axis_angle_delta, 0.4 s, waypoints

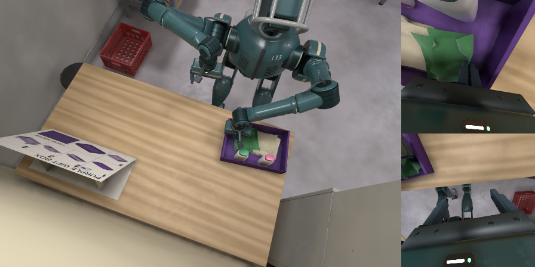R 310 -193 1014, 5 1 -100, 9 -100 -1, 99. L 435 11 853, -1 11 -99, 10 -99 -11, 3. Base. Camera 853 -87 1883, -34 -6 -94, -31 95 5

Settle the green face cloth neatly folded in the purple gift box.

right position: 0.0 0.0 0.0
left position: 0.2 0.0 0.0; rotation: -0.99 -0.17 -0.02 2.0; gripper: 2.2
base: 0.0 0.0 0.0
